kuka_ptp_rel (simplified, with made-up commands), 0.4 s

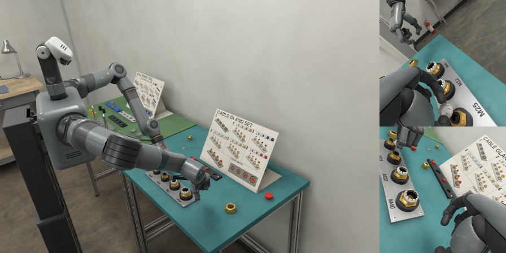R joints 64 94 -98 120 98 -16 -23, 478 -298 115, 0 1 -100, 64 77 1, 20, tips 17 21 108, 26 71 109, 6 44 75, -13 40 66. L joints 87 50 -127 107 -11 2 86, 429 12 81, 0 0 -100, -16 99 0, 9, tips 17 -28 108, 25 -62 109, 6 -44 70, -13 -41 62. Torso joints 804. Base. Camera 68 -1247 959, 34 82 -45, 90 -42 -9

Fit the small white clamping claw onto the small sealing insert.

R: PTP_REL {A1 -0.17, A2 0.15, A3 0.31, A4 -0.24, A5 1.29, A6 -0.20, A7 -1.29}
R: GRIP(20.1)
L: PTP_REL {A1 0.46, A2 -0.72, A3 -0.35, A4 -0.10, A5 0.55, A6 -0.49, A7 0.59}
L: GRIP(5.1)
